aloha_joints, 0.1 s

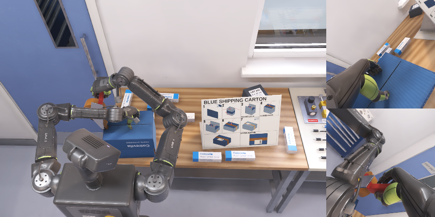R joints 90 14 -52 85 92 -76 -26, 482 77 1251, 25 23 -94, -6 97 22, 17, tips 16 32 124, 21 64 126, 4 62 124, -13 58 121, -28 60 109. L joints 100 16 -102 103 59 -67 78, 490 -46 1028, 1 -1 -100, -95 32 -2, 60, tips 15 -10 125, 21 -84 125, 4 -85 125, -12 -85 122, -28 -87 109. Torso joints 470. Base. Camera -431 -355 2331, 61 10 -79, 7 -100 -7
[1.737, 0.283, -1.778, 1.797, 1.032, -1.164, 1.366, 0.63, 0.015, -0.010, 0.125, 0.021, -0.084, 0.125, 0.004, -0.085, 0.125, -0.012, -0.085, 0.122, -0.028, -0.087, 0.109, 1.563, 0.244, -0.907, 1.491, 1.607, -1.333, -0.449, 0.17, 0.016, 0.032, 0.124, 0.021, 0.064, 0.126, 0.004, 0.062, 0.124, -0.013, 0.058, 0.121, -0.028, 0.060, 0.109, 0.470, 0.000, 0.000, 0.000]

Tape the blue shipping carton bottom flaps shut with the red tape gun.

[1.724, 0.283, -1.788, 1.799, 1.020, -1.158, 1.370, 0.61, 0.013, -0.012, 0.124, 0.021, -0.085, 0.125, 0.004, -0.086, 0.127, -0.012, -0.085, 0.122, -0.028, -0.087, 0.109, 1.530, 0.216, -0.847, 1.489, 1.562, -1.377, -0.448, 0.01, 0.019, 0.055, 0.115, 0.020, 0.049, 0.120, 0.005, 0.053, 0.120, -0.013, 0.058, 0.121, -0.028, 0.060, 0.109, 0.470, 0.000, 0.000, 0.000]
